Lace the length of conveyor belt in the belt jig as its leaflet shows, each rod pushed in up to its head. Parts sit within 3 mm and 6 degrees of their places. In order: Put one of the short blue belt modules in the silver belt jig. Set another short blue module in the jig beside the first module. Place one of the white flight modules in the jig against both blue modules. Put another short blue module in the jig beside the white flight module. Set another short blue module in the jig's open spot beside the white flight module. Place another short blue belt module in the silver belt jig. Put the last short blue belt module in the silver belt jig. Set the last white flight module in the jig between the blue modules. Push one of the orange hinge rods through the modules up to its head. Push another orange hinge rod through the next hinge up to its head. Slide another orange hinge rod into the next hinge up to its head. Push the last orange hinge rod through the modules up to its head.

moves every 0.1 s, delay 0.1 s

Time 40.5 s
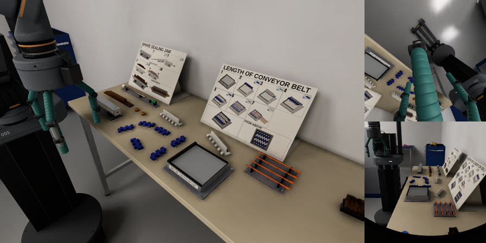C533 R430577356500600500429501429128e378501386

hold
B502500502
B506500508
B512500517
B518500526
B524499534
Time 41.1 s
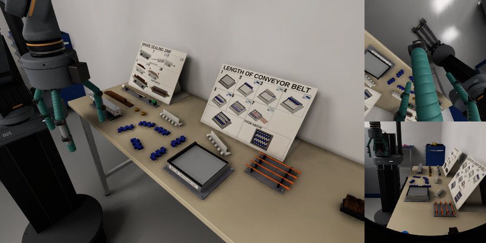C533 R435577357501600500432501427128e381501386

B530498542
B537498549
B542496556
B546492561
B551490566
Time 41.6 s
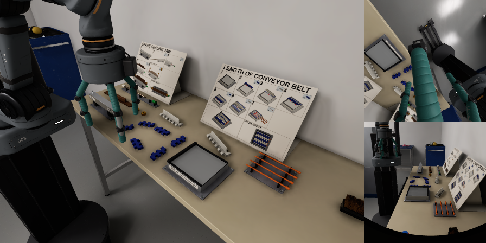C533 R460577365500600500446500416128e400501384

B555487572
B558482575
B559478578
B560474580
B560470581
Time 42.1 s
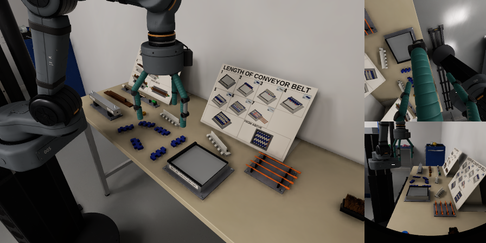C533 R489577377500600500469500405128e429501381

B557466581
B553463580
B550461578
B546460575
B541460571
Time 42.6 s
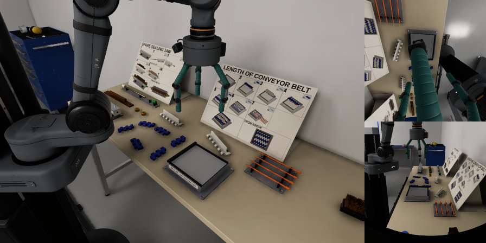C533 R515577394500600500503500400128e456501378

B535460568
B530462563
B525466557
B520469551
B516473543
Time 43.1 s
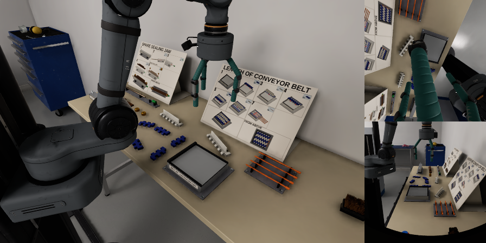C533 R524577405500600500527500404128e471501375

B512478535
B509482528
B506488520
B503493511
hold
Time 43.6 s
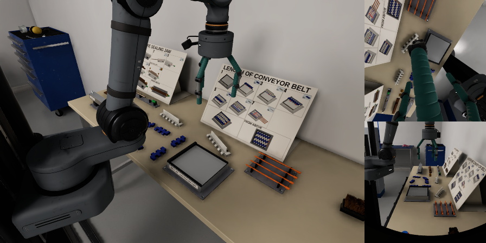C533 R525577410500600500538500407128e476501375

hold
hold
hold
hold
R495503500500497500474
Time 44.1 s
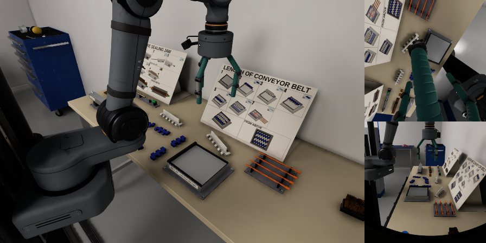C533 R525577410500600500538501407128e476501375

R490507502500494500500
R482512504500490501500
R475516504499485501500
R471519504499483501500
R470520505500482502500
